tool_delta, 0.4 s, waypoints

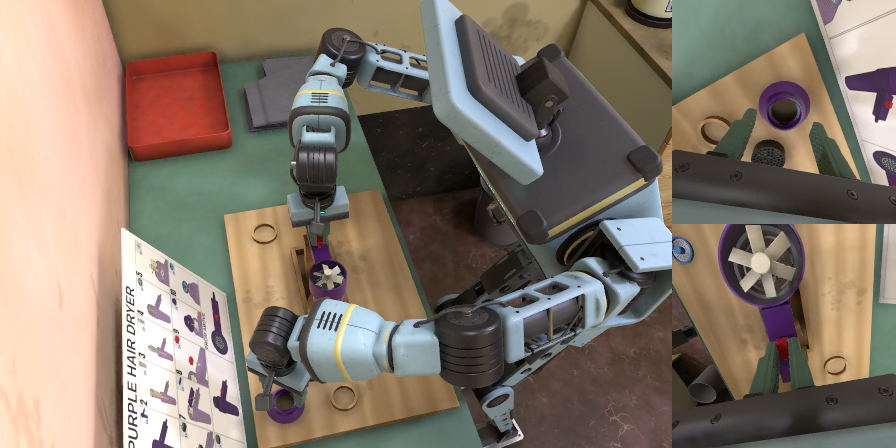R -30 995 802, 0 100 1, -97 0 -23, 12. L -93 1102 519, 0 100 0, -89 0 45, 62. Base. Camera 1183, 0 76 64, 100 0 0

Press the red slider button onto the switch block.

R502500506500500500494 L500500500 B500500500
